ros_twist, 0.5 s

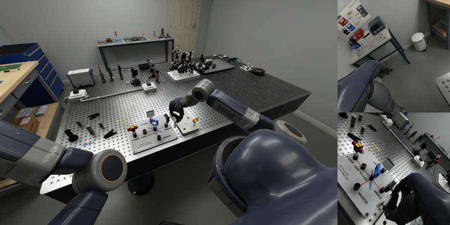R 458 -363 151, 0 2 -100, 99 11 0, 22, tips 15 21 124, 15 70 125, 6 45 63, -10 42 56, -22 42 50. L 424 254 334, 5 -6 -100, -11 -99 5, 96, tips 15 12 123, 21 -106 124, 4 -106 125, -13 -107 122, -28 -104 102. Base. Head -36 42. Camera 100 -52 607, 60 -44 -67, -59 -80 0

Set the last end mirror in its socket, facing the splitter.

right_twist: {linear: {x: 0.006, y: 0.058, z: 0.000}, angular: {x: -0.01, y: -0.01, z: -1.43}}
right_gripper: {position: 0.007}
right_thumb: {thumb_x: 0.000, thumb_y: 0.000, thumb_z: 0.000}
right_index: {index_x: 0.000, index_y: 0.000, index_z: 0.000}
right_middle: {middle_x: 0.000, middle_y: 0.000, middle_z: 0.000}
right_ring: {ring_x: 0.000, ring_y: 0.000, ring_z: 0.000}
right_little: {little_x: 0.000, little_y: 0.000, little_z: 0.000}
left_twist: {linear: {x: 0.000, y: 0.000, z: 0.000}, angular: {x: 0.00, y: 0.00, z: 0.00}}
left_gripper: {position: 0.096}
left_thumb: {thumb_x: 0.000, thumb_y: 0.000, thumb_z: 0.000}
left_index: {index_x: 0.000, index_y: 0.000, index_z: 0.000}
left_middle: {middle_x: 0.000, middle_y: 0.000, middle_z: 0.000}
left_ring: {ring_x: 0.000, ring_y: 0.000, ring_z: 0.000}
left_little: {little_x: 0.000, little_y: 0.000, little_z: 0.000}
cmd_vel: {linear: {x: 0.000, y: 0.000}, angular: {z: 0.000}}
head: {pan: 0.00, tilt: 0.00}
